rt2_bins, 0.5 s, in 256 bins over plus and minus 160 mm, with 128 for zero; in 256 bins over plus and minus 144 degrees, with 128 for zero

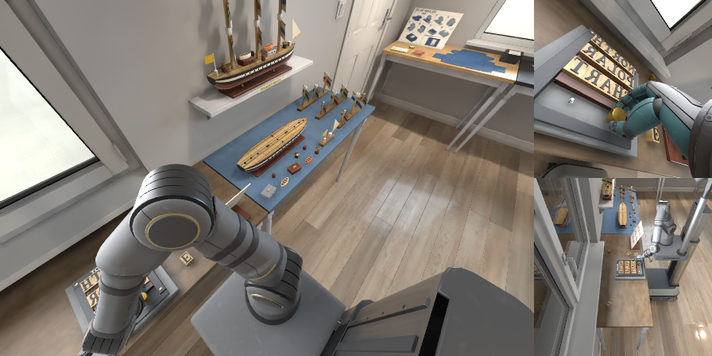R 326 252 50, 1 0 -100, 96 -30 0, 21, tips 13 22 104, 20 55 105, 5 55 105. Base. Head -48 50. Camera -10 102 695, 43 -49 -76, -75 -67 0

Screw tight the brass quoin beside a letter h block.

0 129 128 128 129 128 75 236 128 127 129 128 129 128 128 129 128 128 128 128 128 128
